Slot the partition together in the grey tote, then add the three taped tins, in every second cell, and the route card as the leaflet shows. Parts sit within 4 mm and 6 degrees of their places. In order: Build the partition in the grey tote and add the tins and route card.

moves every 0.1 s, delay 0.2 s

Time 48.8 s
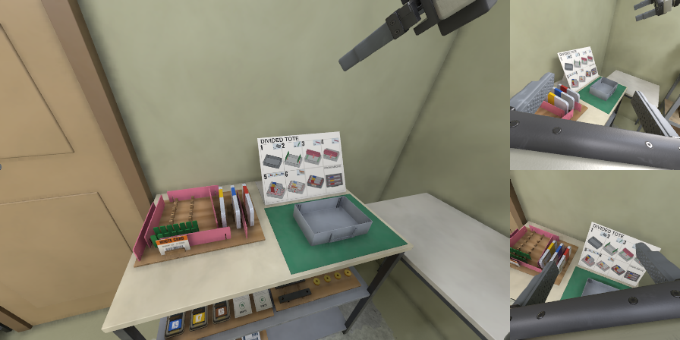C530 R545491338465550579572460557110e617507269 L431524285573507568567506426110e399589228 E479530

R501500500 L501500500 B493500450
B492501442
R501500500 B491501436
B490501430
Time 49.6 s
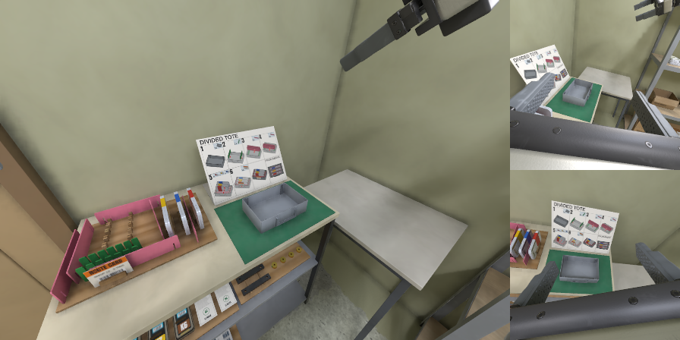C530 R546491337465550579572460557110e617508269 L431524285573507568567506426110e399589228 E479530

R500500499 B489501420
B489501422
B490500425
B490500429
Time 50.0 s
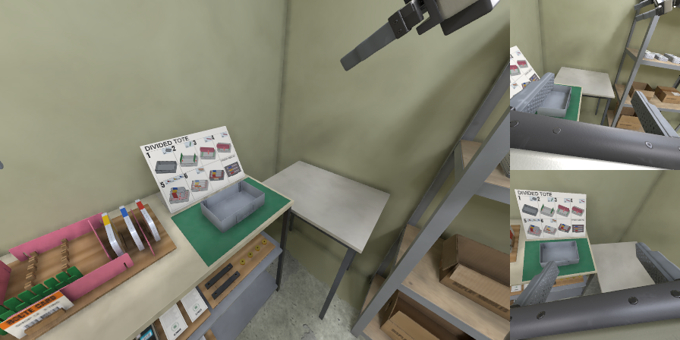C530 R546491337465550579572460557110e617508269 L431524285573507568567506426110e399589228 E479530

B491501434
B492501441
B493500449
R499500501 L499501500 B494500458
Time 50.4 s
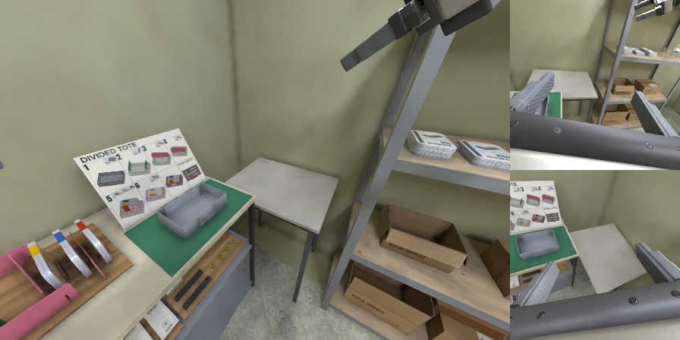C530 R546491337465550579572461557110e617508269 L431524285573507568567506426110e399589228 E479530

B495500467
B497500477
R498500500 B499500487
L499500500 B502500495
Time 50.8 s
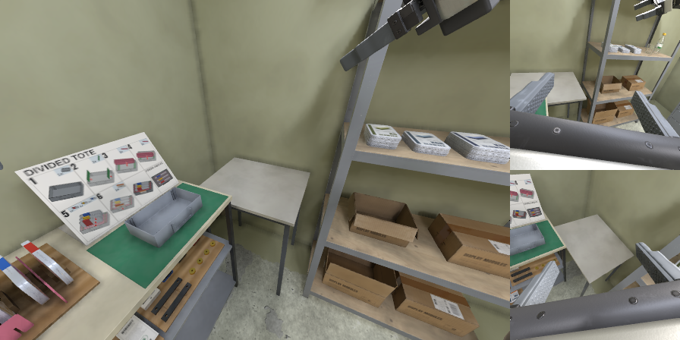C530 R546491337465550579572460557110e617508269 L431524285573507568567506426110e399589228 E479530

R499500501 B511500499
B525500500
B540500500
B552500500
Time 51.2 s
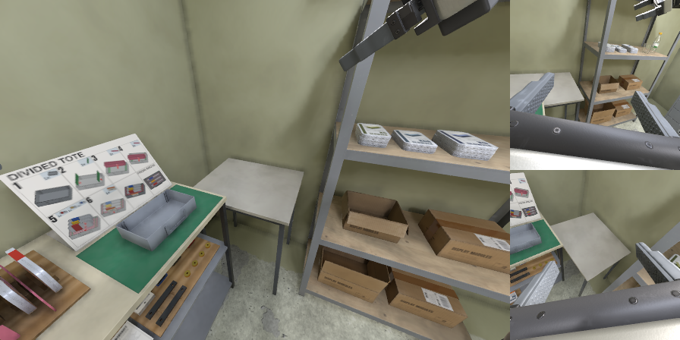C530 R546491337465550579572460557110e617507270 L431524285573507568567506426110e399589229 E479530

B558500500
B559500500
B556500500
B548500500
